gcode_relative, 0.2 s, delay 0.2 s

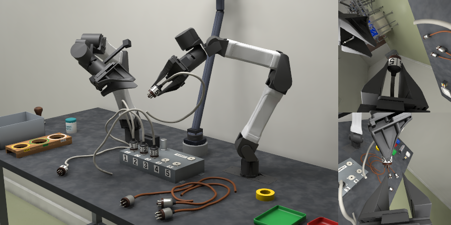R 374 46 358, -9 87 -48, 61 43 67, 39. L 326 108 331, 90 -13 -42, -24 66 -71, 31. Camera 1538 1267 692, -71 -65 -25, -67 74 -2

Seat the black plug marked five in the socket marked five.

T1 G91 G1 X12.6 Y-27.8 Z6.1 A0.4 B-2.5 C-4.8 S38.9
T2 G91 G1 X-5.9 Y15.2 Z-31.6 A12.4 B11.3 C-8.2 S20.8
